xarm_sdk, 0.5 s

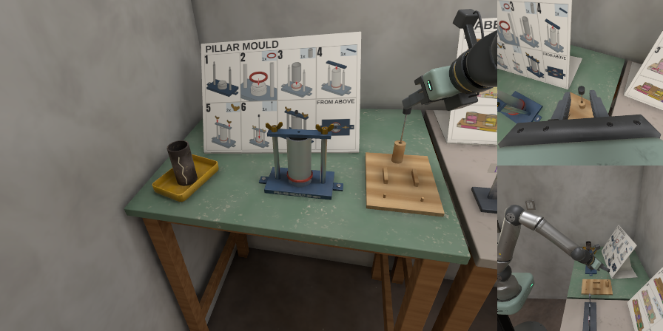R 660 84 176, 66 38 -65, 50 -86 0, 36. Camera 8 213 460, 77 30 -57, 29 -95 -11
arm.set_servo_cartesian([659.8, 83.6, 175.8, 179.7, -49.3, 30.4])
arm.set_gripper_position(276)

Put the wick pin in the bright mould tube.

arm.set_servo_cartesian([680.0, 95.8, 158.3, 180.8, -49.4, 29.6])
